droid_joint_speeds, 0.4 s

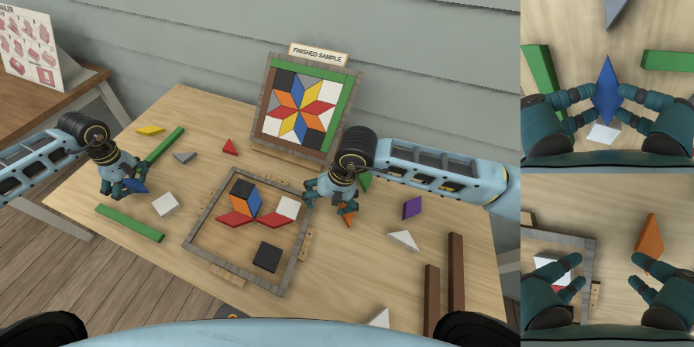R joints 65 54 -82 120 -109 86 -11, 391 -175 45, 1 1 -100, -23 -97 -1, 61, tips 19 -39 122, 19 38 121, -19 38 122, -19 -39 121. L joints 47 68 -59 98 -107 84 4, 456 367 29, 0 0 -100, 92 -40 0, 21, tips 19 19 109, 19 -18 109, -19 -18 109, -19 18 109. Torso joints 699. Base. Head 0 55. Camera 126 1 568, 57 0 -82, 0 -100 0

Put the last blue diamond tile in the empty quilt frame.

[-0.06, 0.32, 0.00, -0.01, 0.02, -0.16, -0.50, 0.45, 0.000, 0.000, 0.000, 0.000, 0.000, 0.000, 0.000, 0.000, 0.000, 0.000, 0.000, 0.000, -0.01, -0.11, -0.09, 0.63, -0.14, 0.15, 0.03, 0.94, 0.000, 0.000, 0.000, 0.000, 0.000, 0.000, 0.000, 0.000, 0.000, 0.000, 0.000, 0.000, 0.000, 0.000, 0.000, 0.000, 0.00, 0.00]
